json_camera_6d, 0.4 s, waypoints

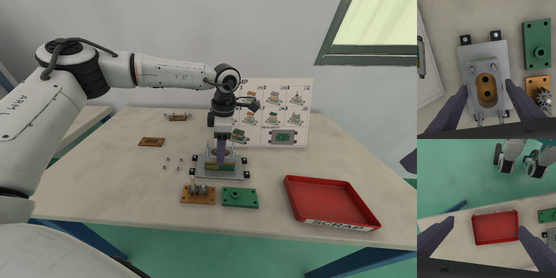R 370 53 185, -1 78 62, -92 -26 31, 128. L 42 53 507, 0 78 62, -7 62 -78, 75. Base. Head 24 38. Camera 429, 0 -78 -62
{"right": {"position": [0.370, 0.053, 0.185], "rotation": [-0.402, 0.565, -0.721, -0.916, -0.256, 0.310], "gripper": 0.128}, "left": {"position": [0.042, 0.053, 0.507], "rotation": [0.998, 0.041, -0.053, -0.067, 0.619, -0.783], "gripper": 0.075}, "base": [0.000, 0.000, 0.000], "head": [0.414, 0.668]}

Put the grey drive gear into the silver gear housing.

{"right": {"position": [0.370, 0.053, 0.185], "rotation": [-0.402, 0.564, -0.721, -0.916, -0.256, 0.310], "gripper": 0.128}, "left": {"position": [0.036, 0.022, 0.473], "rotation": [0.998, 0.040, -0.053, -0.067, 0.618, -0.783], "gripper": 0.075}, "base": [0.000, 0.000, 0.000], "head": [0.412, 0.667]}
